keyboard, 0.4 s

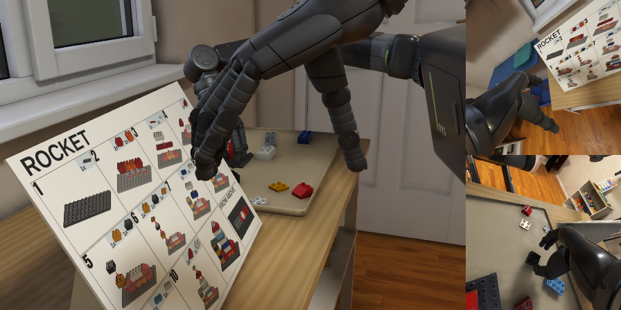R -15 343 990, 0 100 0, 46 0 -89, 43, tips 15 18 124, 24 76 125, 6 76 126, -10 40 66, -22 39 60. L 37 127 364, 0 100 0, 100 0 -10, 96, tips 15 12 123, 21 -106 124, 4 -106 125, -13 -107 122, -28 -104 102. Base. Camera 406, -1 32 95, 100 3 0

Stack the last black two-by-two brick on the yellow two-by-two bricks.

R> a1 f19 s1
